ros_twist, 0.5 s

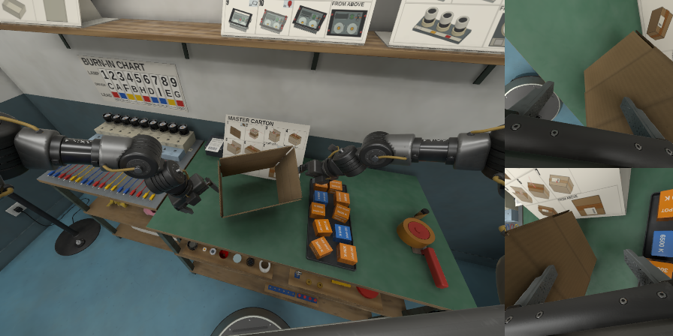R 588 -252 198, 42 40 -81, 0 -90 -44, 109. L 514 135 199, 25 -28 -93, 44 -82 37, 109. Base. Head -5 47. Camera 130 -7 758, 68 -6 -73, -9 -100 0

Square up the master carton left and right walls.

right_twist: {linear: {x: 0.057, y: -0.062, z: 0.008}, angular: {x: -0.01, y: 0.04, z: 0.60}}
right_gripper: {position: 0.110}
left_twist: {linear: {x: -0.162, y: -0.149, z: 0.012}, angular: {x: -0.12, y: 0.34, z: 0.61}}
left_gripper: {position: 0.110}
cmd_vel: {linear: {x: 0.000, y: 0.000}, angular: {z: 0.000}}
head: {pan: 0.00, tilt: 0.00}
